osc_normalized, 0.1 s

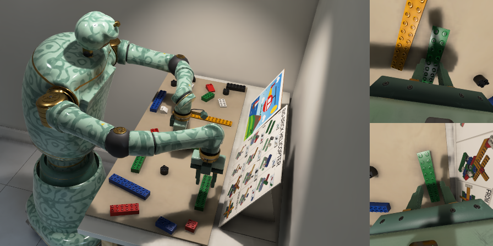R 675 -236 71, 1 0 -100, 100 1 1, 43. L 527 -9 40, 0 0 -100, 6 -100 0, 30. Base. Camera 776 -1247 1084, -15 78 -60, 97 24 7

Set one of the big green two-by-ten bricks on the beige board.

[0.000, 0.000, 0.000, 0.000, 0.000, 0.000, 0.23, 0.005, -0.003, -0.014, 0.000, 0.000, 0.000, 1.00, 0.000, 0.000, 0.000]
